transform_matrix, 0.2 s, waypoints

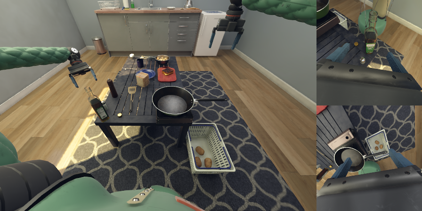R 852 -194 455, 0 0 -100, 0 -100 0, 110. L 622 605 260, -54 -59 -60, -67 73 -12, 110. Camera 129 12 655, 68 15 -71, 21 -98 -1
right matrix: 1.000 0.000 0.000 0.852 0.000 -1.000 0.002 -0.194 0.000 -0.002 -1.000 0.455; gripper: 0.110
left matrix: -0.512 -0.670 -0.538 0.622 -0.338 0.733 -0.591 0.605 0.790 -0.121 -0.601 0.260; gripper: 0.110

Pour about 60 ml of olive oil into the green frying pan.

right matrix: 1.000 0.000 0.000 0.852 0.000 -1.000 0.001 -0.194 0.000 -0.001 -1.000 0.455
left matrix: -0.345 -0.768 -0.539 0.602 -0.319 0.636 -0.703 0.603 0.883 -0.070 -0.464 0.204
